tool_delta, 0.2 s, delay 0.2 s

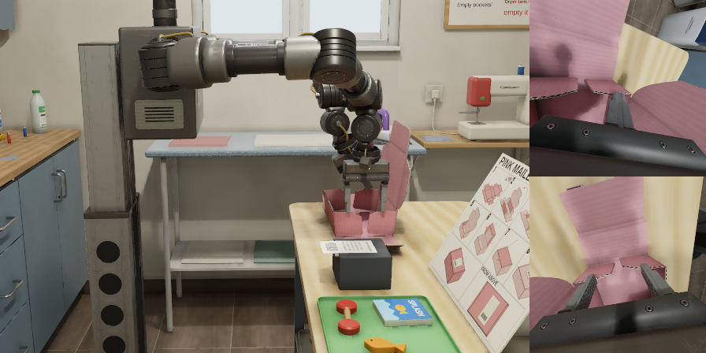R 255 461 1602, 1 100 0, -100 1 -5, 78. L 296 459 1829, 48 88 1, 88 -48 1, 0. Base. Camera 1385, 0 23 97, 100 1 0

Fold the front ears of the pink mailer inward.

R501498515499500500488 L501499511501500500501 B500500500
